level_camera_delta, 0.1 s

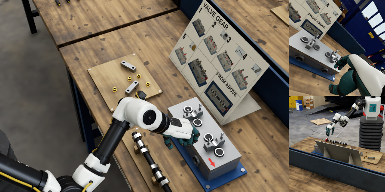R 116 1039 680, 12 99 -9, 96 -9 28, 50, tips 15 15 125, 24 79 126, 6 82 126, -10 40 66, -21 39 59. Base. Camera 1197, 0 76 64, 100 0 0

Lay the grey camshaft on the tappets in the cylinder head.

R460535490516498500497t500502500i500498500m500497500r500500500l501500500 B500500500
